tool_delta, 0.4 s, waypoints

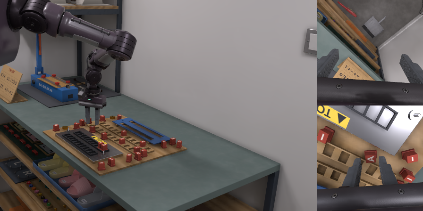R -256 624 1660, 0 100 0, -96 0 30, 31. L -895 319 1827, 0 100 0, -99 0 13, 110. Base. Camera 683, 2 31 95, 100 -5 0

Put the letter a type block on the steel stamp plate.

R500501524500500500500 L500500500 B500500500
